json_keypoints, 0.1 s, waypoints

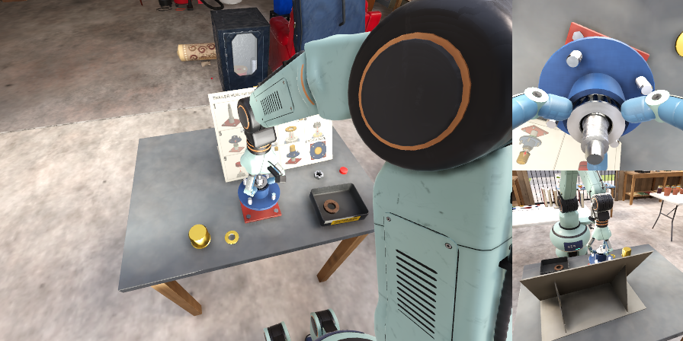R 434 96 115, 1 0 -100, 14 99 0, 45, tips 0 -32 134, 26 15 132, -25 14 132. Base. Camera 49 193 650, 62 -15 -77, -23 -97 0
{"arm": {"points": [433.6, 96.0, 234.8, 429.8, 63.7, 114.8, 439.1, 127.8, 114.7], "thumb": [0.0, -31.9, 134.0], "index": [26.3, 14.8, 132.0], "middle": [-25.4, 14.3, 131.8]}, "base": [0.0, 0.0, 0.000]}

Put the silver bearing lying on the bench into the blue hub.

{"arm": {"points": [434.0, 95.0, 242.7, 429.8, 63.5, 122.5, 439.1, 128.1, 123.0], "thumb": [0.0, -32.9, 132.4], "index": [26.0, 14.9, 132.0], "middle": [-25.6, 14.3, 132.2]}, "base": [-0.4, -0.4, 0.000]}
